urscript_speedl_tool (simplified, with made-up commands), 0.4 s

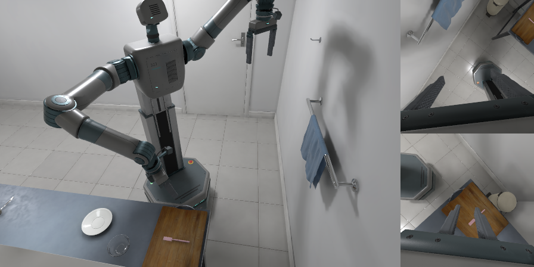R -174 827 627, 27 96 5, 48 -9 -87, 40. L 255 433 1084, 0 100 0, -82 0 -57, 128. Camera 1070, -4 63 77, 100 6 0

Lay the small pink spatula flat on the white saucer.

right: speedl(in_tool([-0.090, 0.093, 0.163, -0.12, 0.06, 0.69]), a=5)
right: rq_move(175)
left: speedl(in_tool([0.000, 0.000, 0.000, 0.00, 0.00, 0.00]), a=5)
left: rq_move(0)
